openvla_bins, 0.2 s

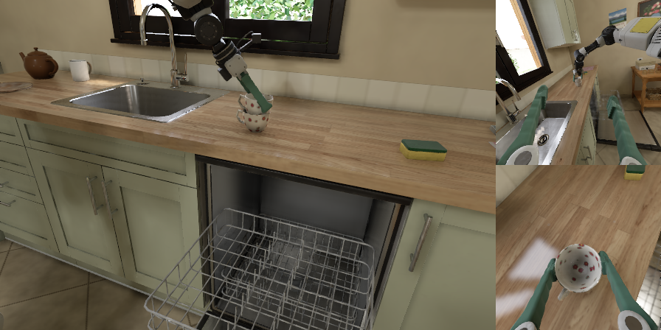R 37 -190 916, 56 65 51, 28 43 -86, 83. L -743 -429 826, 99 13 -4, -12 74 -66, 124. Camera 728, 3 -89 -45

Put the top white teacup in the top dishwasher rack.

128 127 127 128 128 128 151 128 128 128 128 128 128 255
